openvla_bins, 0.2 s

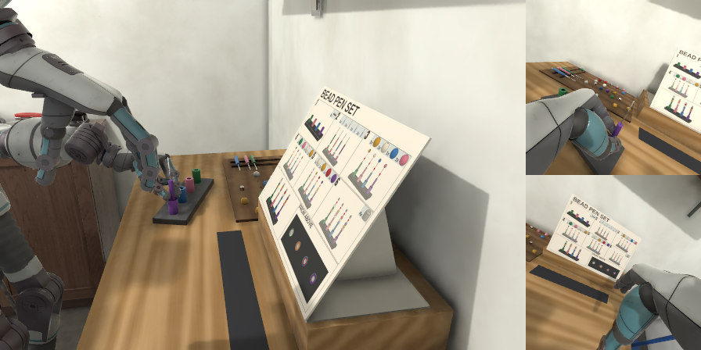R -224 -2 535, 0 93 36, 100 0 -1, 119, tips 21 -14 152, 30 130 154, 6 130 155. L -237 43 1008, 57 75 -33, -72 26 -65, 0, tips 22 -43 153, 24 -73 156, 9 -55 81. Base. Camera 482, -1 -93 -37

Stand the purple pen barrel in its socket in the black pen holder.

128 128 128 128 128 128 255 128 128 128 128 128 128 128 128 128 128 128 128 128 126 129 1 128 129 128 128 127 128 128 128 128 128 128 128
